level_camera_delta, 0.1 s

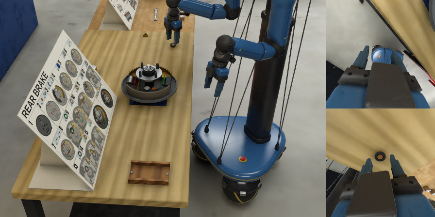R 44 1134 2005, 0 100 0, -65 0 76, 53. L 208 1090 1476, -18 98 -11, -51 0 86, 65. Base. Camera 2038, -1 63 78, 100 1 0

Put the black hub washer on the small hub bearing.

R502519499500500500500 L500500500 B500500500
